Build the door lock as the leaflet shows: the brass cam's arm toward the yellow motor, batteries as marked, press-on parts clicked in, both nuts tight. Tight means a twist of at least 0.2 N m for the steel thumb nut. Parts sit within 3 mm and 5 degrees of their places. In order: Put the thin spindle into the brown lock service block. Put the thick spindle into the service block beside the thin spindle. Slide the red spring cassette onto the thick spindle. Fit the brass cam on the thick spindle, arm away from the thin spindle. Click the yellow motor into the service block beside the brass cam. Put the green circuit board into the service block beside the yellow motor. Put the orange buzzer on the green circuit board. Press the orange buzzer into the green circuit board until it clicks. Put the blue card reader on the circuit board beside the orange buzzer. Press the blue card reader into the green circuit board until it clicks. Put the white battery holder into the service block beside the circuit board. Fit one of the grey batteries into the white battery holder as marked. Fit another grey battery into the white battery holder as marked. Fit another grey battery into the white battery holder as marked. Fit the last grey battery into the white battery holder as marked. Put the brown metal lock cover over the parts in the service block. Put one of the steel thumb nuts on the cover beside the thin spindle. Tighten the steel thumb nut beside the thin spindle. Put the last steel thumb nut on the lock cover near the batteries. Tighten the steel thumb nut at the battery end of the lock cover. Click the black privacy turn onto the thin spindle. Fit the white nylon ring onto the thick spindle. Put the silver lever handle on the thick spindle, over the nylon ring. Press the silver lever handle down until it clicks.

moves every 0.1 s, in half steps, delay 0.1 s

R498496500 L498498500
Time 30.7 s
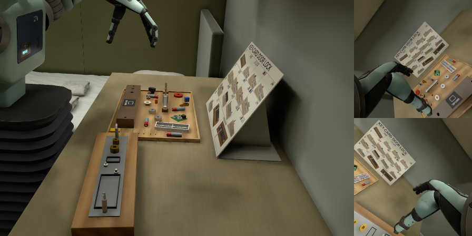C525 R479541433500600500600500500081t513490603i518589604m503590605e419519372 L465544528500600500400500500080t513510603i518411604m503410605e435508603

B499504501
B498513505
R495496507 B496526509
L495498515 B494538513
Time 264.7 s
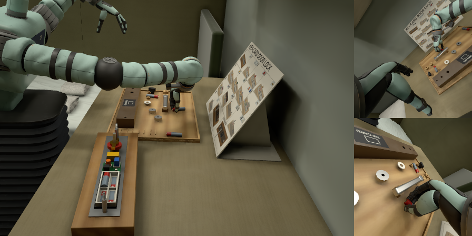C525 R507623532500600499468500595009t513528605i520549605m505550605e456574473 L440562575500600500401500488080t513510603i518411604m503410605e398516645

hold
Rt502512496
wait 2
Rt501513496
hold
Rt501511497i498493498
hold
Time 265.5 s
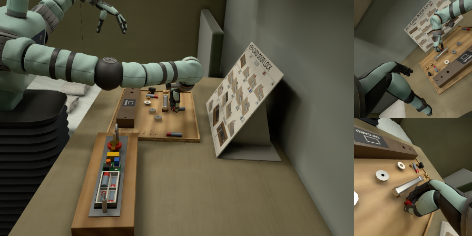C525 R507623532500600499468500595009t513527605i521549605m505550605e456574473 L440562575500600500401500488080t513510603i518411604m503410605e398516645

hold
hold
R497484499
R497470499
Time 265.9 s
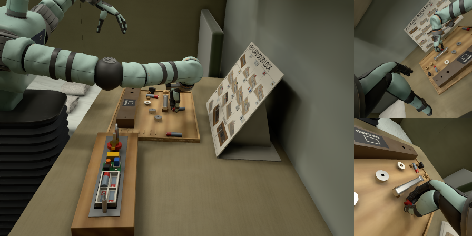C525 R507623532499600499468500595009t513527605i520549606m505549605e456573472 L440562575500600500401500488080t513510603i518411604m503410605e398516645

R496464499
R494468500
R496480499
hold
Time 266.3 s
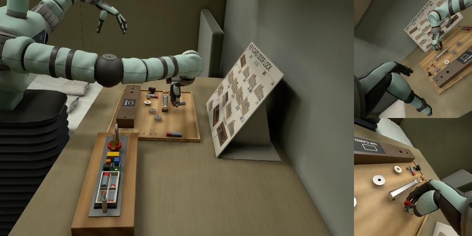C525 R507617532500600500468500595009t513527605i520548606m505549605e457570471 L440562575500600500401500488080t513510603i518411604m503410605e398515645

R497496499
hold
hold
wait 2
R491488478499496498500
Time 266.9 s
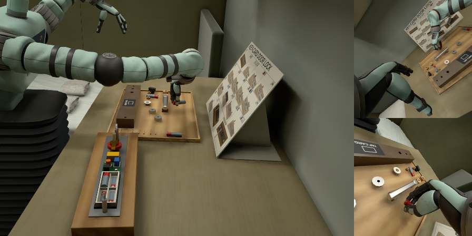C525 R507616532499600500468500595009t513527605i520548606m505549605e457570472 L440562575500600500401500488080t513510603i518411604m503410605e398515645

R487478454499494498500
R482466426500490500500
R476458403501484502500
R472462389498476501500
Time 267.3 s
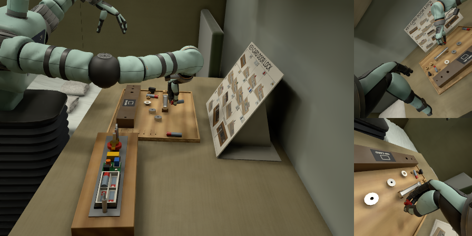C525 R504610517501600499460501592009t513527605i520548606m505549605e455567457 L440562575500600500401500488080t513510603i518411604m503410605e398516645

R470470384496472501500
R471480381494468502500
R471486379494466502500
R471488379493464504500
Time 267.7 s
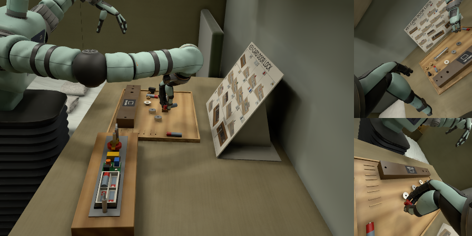C525 R498606491501600497440503580009t513527605i520548606m505549605e450560442 L440562575500600500401500488080t513510603i518411604m503410605e398516645

R471488379493464504500
R471488379493464504500
R469488380493464504500
R469488380493464504500
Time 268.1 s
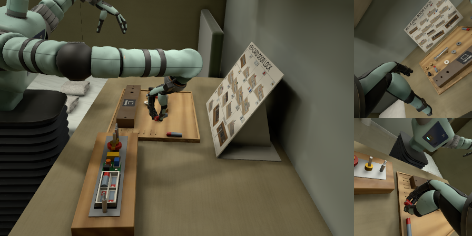C525 R492604464500600492421505561009t513527605i520548606m505549605e444553433 L440562575500600500401500488080t513510603i518411604m503410605e398516645

R471490379493464504500
R471488379491464505500
R471488381491464505500
R471488381493464504500
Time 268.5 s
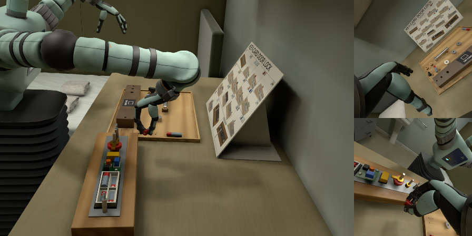C525 R486603437500599488407504537009t512527605i520548606m505549605e438546428 L440562575500600500401500488080t513510603i518411604m503410605e398516645

R471488379493464504500
R471490379491466505500
R471492379491466505500
R472500383493470504500
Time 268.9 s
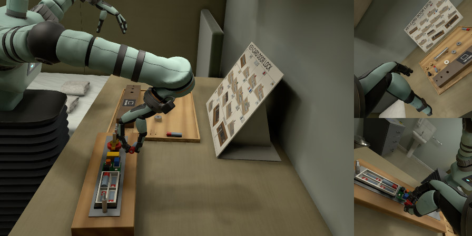C525 R480601410500599483401502512009t512527605i520548606m505549605e434542424 L440562575500600500401500488080t513510603i518411604m503410605e398516645

R473508387495474504500
R476512401496480501500
R480512420497486499500
R486508446497490499500
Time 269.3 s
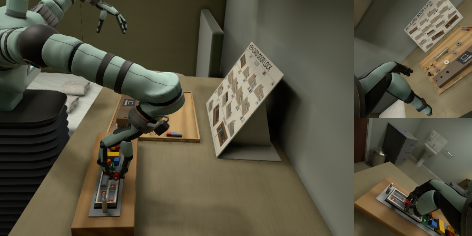C525 R475605388501598482400501497009t512527605i520548606m505549605e431545420 L440562574500600500401500488080t513510603i518411604m503410605e398516645

R491504465
R495500485
R497496497500498500500
hold
